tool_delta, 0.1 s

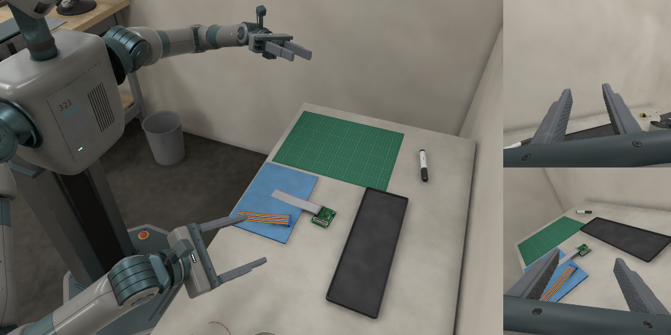R -32 697 523, 75 34 57, 38 47 -80, 88. L 109 540 1030, 53 -13 -84, -84 -24 -49, 49. Camera 872, -3 68 73, 100 4 0

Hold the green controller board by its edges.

R495495538489492515500 L487514543493508508500
